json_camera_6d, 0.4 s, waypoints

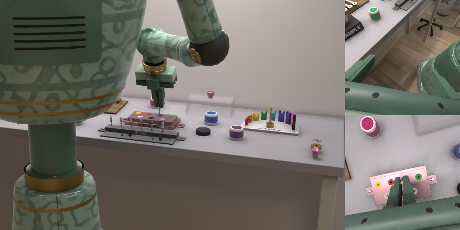R -39 -37 1704, 8 78 62, 96 10 -25, 5. L -475 22 1504, 72 53 45, 18 49 -85, 110. Base. Camera 554, 2 -95 -31
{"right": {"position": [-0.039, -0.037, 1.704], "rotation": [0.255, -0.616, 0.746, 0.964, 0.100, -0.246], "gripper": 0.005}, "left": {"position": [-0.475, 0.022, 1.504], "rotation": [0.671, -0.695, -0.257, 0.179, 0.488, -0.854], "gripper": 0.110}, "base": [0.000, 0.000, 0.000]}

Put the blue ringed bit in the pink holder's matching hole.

{"right": {"position": [-0.037, -0.036, 1.704], "rotation": [0.253, -0.628, 0.736, 0.964, 0.103, -0.244], "gripper": 0.000}, "left": {"position": [-0.475, 0.022, 1.504], "rotation": [0.671, -0.695, -0.257, 0.179, 0.489, -0.854], "gripper": 0.110}, "base": [0.000, 0.000, 0.001]}
